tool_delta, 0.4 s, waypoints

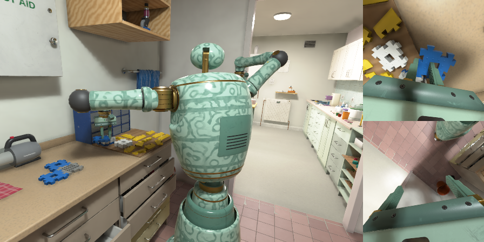R 409 117 1390, 0 100 0, -86 0 -51, 110. L -414 362 1032, 0 100 0, -87 0 -50, 27. Base. Camera 445, 1 24 97, 100 -4 0

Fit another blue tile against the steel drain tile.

R500500500 L562564502500500449487 B500500500
